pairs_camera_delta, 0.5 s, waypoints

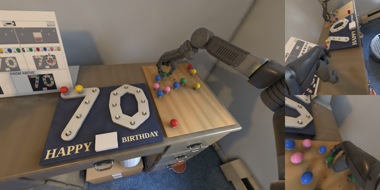R 115 -115 610, -8 66 75, -90 -38 23, 22, tips 15 27 124, 24 63 126, 7 64 125, -10 40 66, -21 39 60. L -427 61 249, -7 65 75, -73 47 -48, 32, tips 16 -15 108, 16 -79 109, 6 -44 74, -10 -40 66, -21 -39 59. Base. Head -15 33. Camera 411, 8 -66 -75

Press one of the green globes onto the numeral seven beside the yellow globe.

R: position x=+0 y=-11 z=-14 rotation rx=-0.1 ry=+0.1 rz=-0.1 grip=-18 thumb thumb_x=+2 thumb_y=+19 thumb_z=-5 index index_x=-1 index_y=-8 index_z=-2 middle middle_x=-1 middle_y=-9 middle_z=-3 ring ring_x=+0 ring_y=+0 ring_z=-6 little little_x=+1 little_y=+2 little_z=-5 | L: position x=+0 y=+0 z=+0 grip=+1 thumb thumb_x=+0 thumb_y=+0 thumb_z=+1 index index_x=+0 index_y=-1 index_z=+0 middle middle_x=+0 middle_y=+0 middle_z=+0 ring ring_x=+0 ring_y=+0 ring_z=+0 little little_x=+0 little_y=+0 little_z=+0 | base forward=+0 left=+0 turn_left=+0.0 | head pan=+0.1 tilt=-0.1
